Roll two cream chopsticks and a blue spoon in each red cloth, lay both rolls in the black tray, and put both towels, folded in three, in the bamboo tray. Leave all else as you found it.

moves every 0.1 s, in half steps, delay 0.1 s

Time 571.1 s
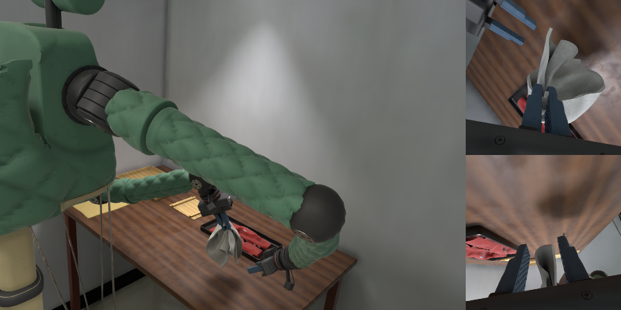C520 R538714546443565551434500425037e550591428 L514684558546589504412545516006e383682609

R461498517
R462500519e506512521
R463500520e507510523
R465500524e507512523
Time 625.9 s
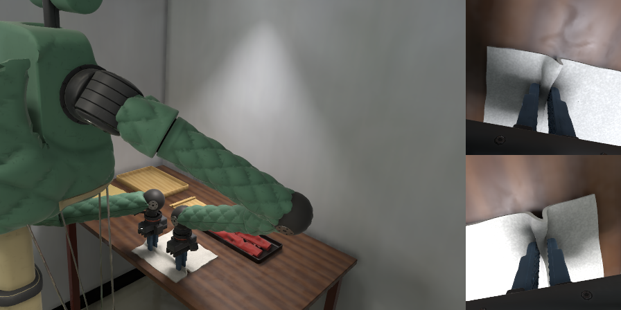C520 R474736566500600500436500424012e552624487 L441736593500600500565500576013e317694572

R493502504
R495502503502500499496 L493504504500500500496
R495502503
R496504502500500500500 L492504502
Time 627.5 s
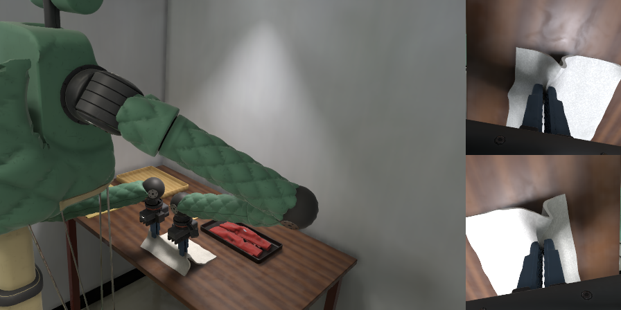C520 R476722571506600507435509425005e554618486 L444722598506600507565491575005e319694576

R514446524509502491500 L515448526509502491500
R513446527510504493500 L514446529509502491500
R513448527509504491500 L515448530510504493500
R511450526509504491500e508480512 L515448530510504493500
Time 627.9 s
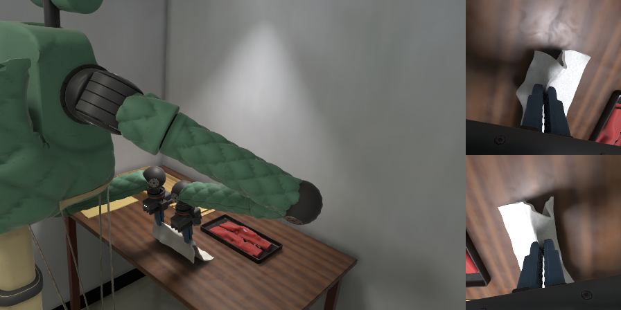C520 R479710576512598514434518427005e556614485 L448710604512598513565482573005e321694581

R511448528509504491500 L516450532509504491500
R511450530509504491500 L517452534509504491500
R511456532509504491500 L516454537509504491500e526500530
R510460533507504492500 L515458539507504492500
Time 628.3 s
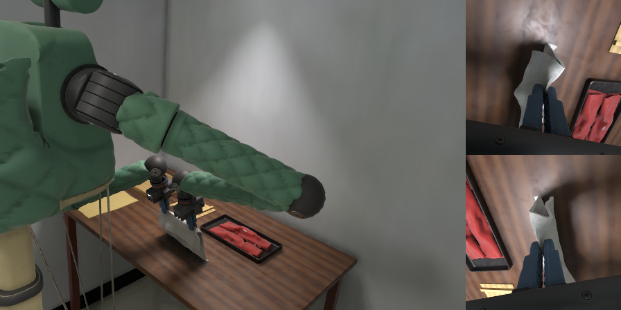C520 R482700582518596519434527430005e558611488 L452700611518596519566473570005e325693588

R507462537507506492500 L512462543507506492500
R503462538507508492500 L510464547507508492500
R502466541507510492500 L509466549507508492500
R500468545505510493500e499496543 L509466554505508493500
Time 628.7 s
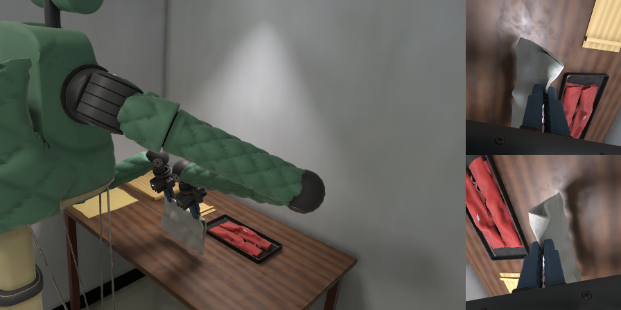C520 R485691590525594524432534435005e558610493 L455692620525594523568466565005e327692595

R496470546505508493500e496496551 L505472555506508495500
R494474546505508493500 L503476556506510495500
R490484543506510495500 L502482555505510493500
R488486544504510496500 L501486555504510494500
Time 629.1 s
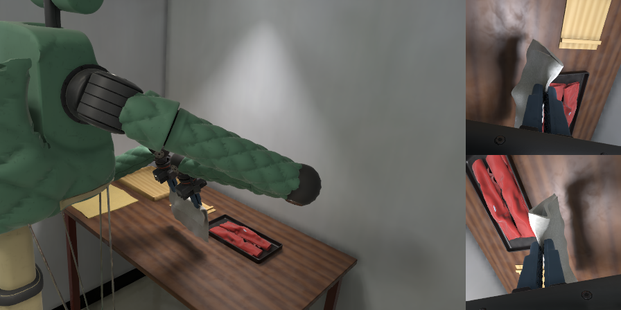C520 R485686600531592525430540441005e557610503 L458686632530592526570460559005e328690605

R486490545503510496500 L499490552503512496500e500488536
R485492546501512497500 L497492553502512499500e501486538
R482494545500512500500 L495492554500510500500e499484543
R480494546500512500500 L494492556500510500500e497482544
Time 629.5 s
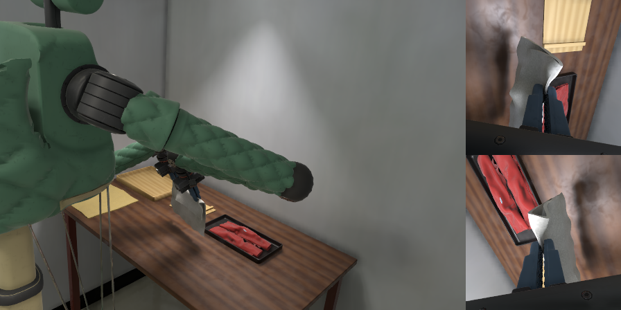C520 R482684610535590524426543448005e554613514 L458684644535591524574458552005e326687613

R478494546500512500500 L492494555500512500500e494482541
R476494546502512499500 L490494556502512499500e493482539
R475494544502510499500 L488496553502512499500
R476496537500508500500 L489496546500510500500
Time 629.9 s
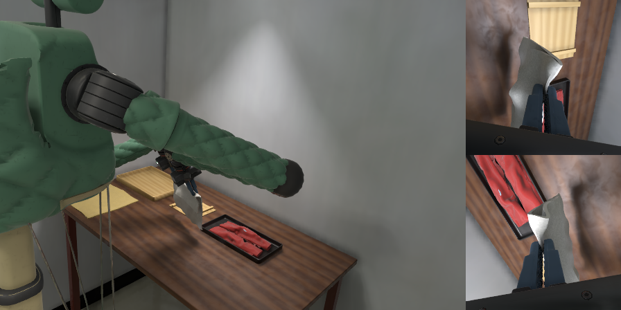C520 R478683621537591521422543455005e549616525 L457683657536591521578458546005e324683621

R482496527500508500500 L490496534500508500500
R486496518502506499500 L493496521
R493496508 L498494510
L501496502500502500500
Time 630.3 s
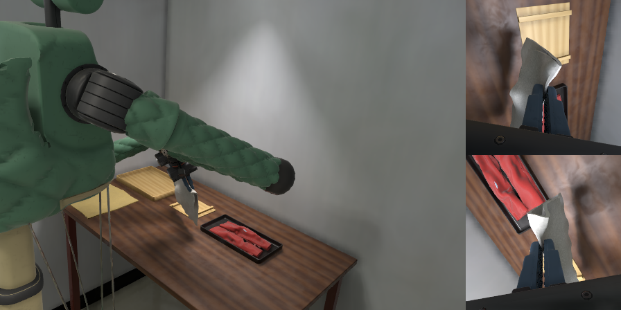C520 R474683628538590519419543459005e545619533 L455683665538591519581458541005e321680627

hold
hold
hold
hold
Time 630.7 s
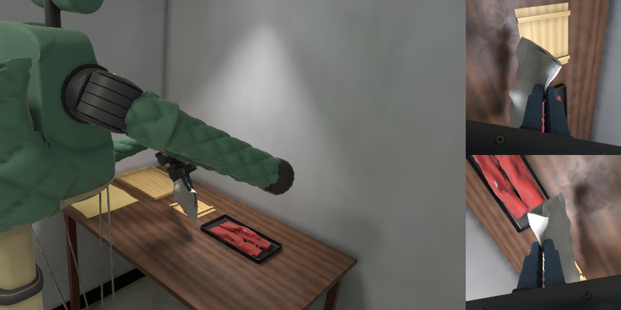C520 R474683628538590520419543459005e545619534 L455683666538591519581458541005e321680627

R503498496 L501496497
hold
hold
L500498496
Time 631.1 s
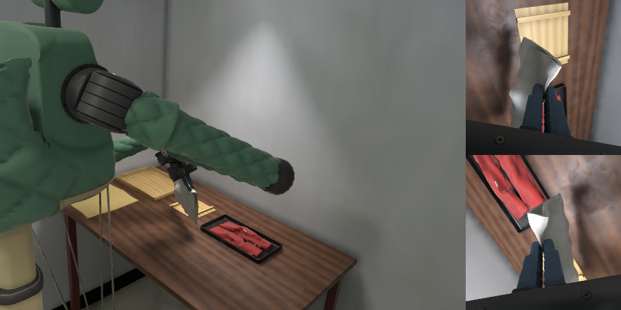C520 R474683628538590520419543459005e545619533 L455683666538591519581458541005e321680627

hold
hold
hold
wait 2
B500500504
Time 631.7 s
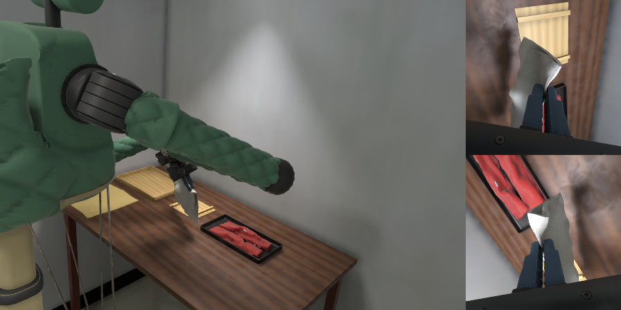C520 R474683628538590520419543459005e545619533 L456683666538591519581458541005e321680627

B500500516
L499496498 B500500532
B500500546
B500500557
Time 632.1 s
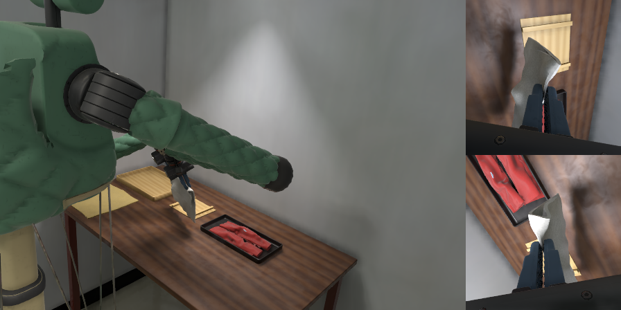C520 R469683633537590522422543455005e544619542 L448683669537591521579458545005e315680624

B500500565
B500500566
B500500563
R502498495498500501500 B500500556
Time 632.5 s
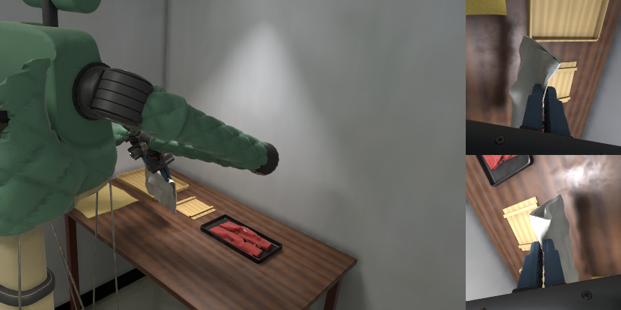C520 R444683649533590528431543441005e535619573 L417683681532591527569458559005e295680611

Re502492504 B500500545
B500500530
B500500513
L504498498501498502500
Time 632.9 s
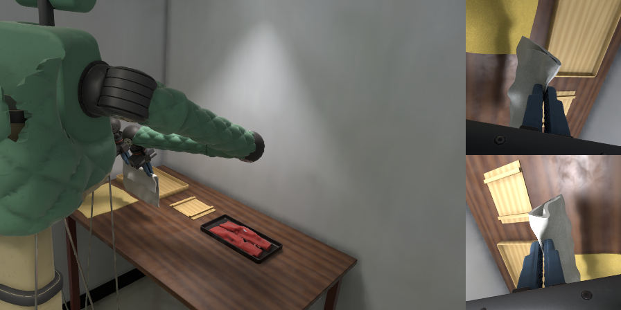C520 R425683657528591531439542433005e526618594 L394683685529591531561458567005e283680600

hold
hold
hold
B500500500
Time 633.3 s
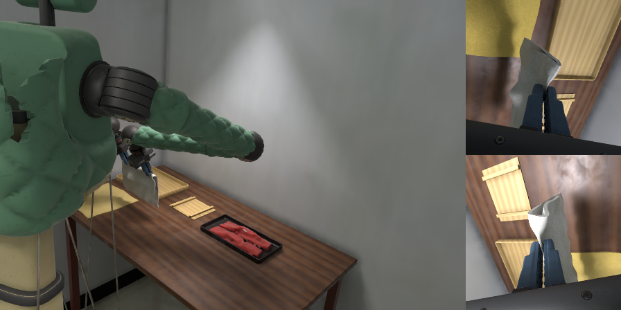C520 R425683657528591531440542432005e526618595 L394683685528591532560458568005e283680599

hold
L501496497
hold
hold
